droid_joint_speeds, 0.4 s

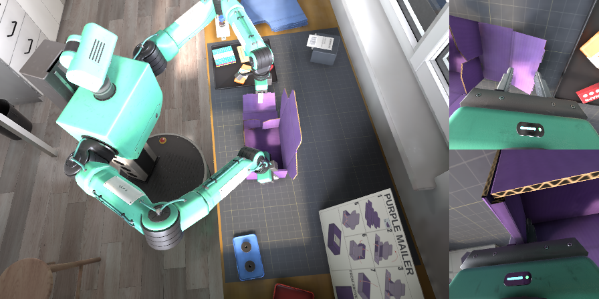R joints 109 17 -118 93 82 -51 61, 683 -2 29, 43 17 -89, -36 93 0, 9. L joints 105 65 -101 114 98 -84 70, 522 319 67, 3 -9 -100, -36 93 -10, 46. Torso joints 477. Base. Camera 700 -398 1101, -21 37 -90, 94 33 -8

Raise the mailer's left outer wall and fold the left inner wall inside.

[0.00, 0.01, 0.00, 0.00, 0.00, 0.01, -0.01, 1.00, -0.18, 0.45, 0.02, 0.05, -0.02, 0.28, -0.42, 0.94, 0.000, 0.000, 0.000, 0.000]
